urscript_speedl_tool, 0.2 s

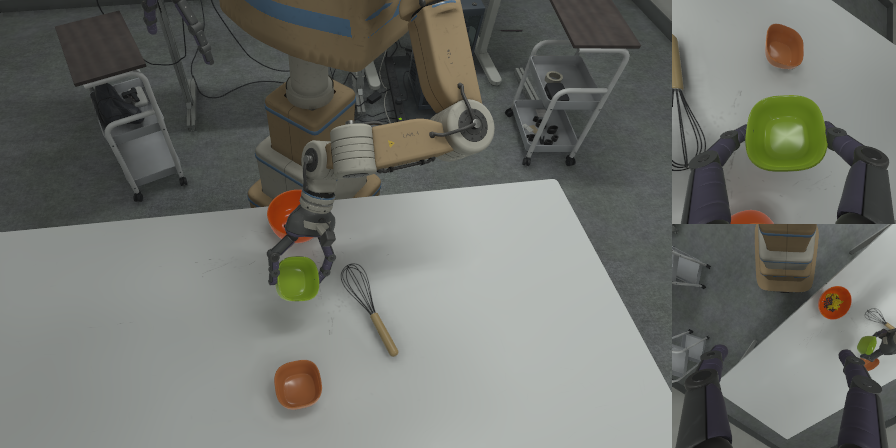R -277 486 763, 0 100 0, 79 0 -61, 126, tips 0 -74 146, 0 74 147. L -70 788 459, -24 84 -49, -87 -40 -27, 76, tips 0 49 146, 0 -44 147. Camera 914, 0 80 60, 100 0 0

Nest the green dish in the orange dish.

speedl(in_tool([0.000, 0.000, 0.000, 0.00, 0.00, 0.00]), a=5) # right
rq_move(0) # right
set_thumb([0.000, 0.000, 0.000]) # right
set_index([0.000, 0.000, 0.000]) # right
speedl(in_tool([0.091, 0.021, 0.087, 0.30, 0.52, 0.37]), a=5) # left
rq_move(131) # left
set_thumb([0.000, 0.000, 0.000]) # left
set_index([0.000, 0.000, 0.000]) # left
